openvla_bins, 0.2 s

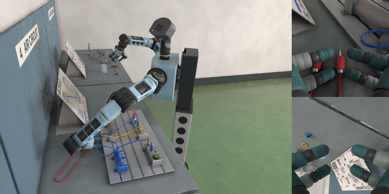R -250 -297 1770, -40 61 68, -68 30 -67, 29, tips 19 -23 109, 19 23 109, -19 23 109, -19 -23 109. L -288 232 1172, 16 7 98, 98 13 -17, 16, tips 19 16 108, 19 -16 108, -19 -16 108, -19 17 108. Base. Camera 1586, 4 -89 -45

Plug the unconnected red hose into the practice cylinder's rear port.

128 128 128 128 128 128 66 128 128 128 128 128 128 128 128 128 128 128 128 129 127 132 128 128 128 41 128 128 128 128 128 128 128 128 128 128 128 128 128 128 128
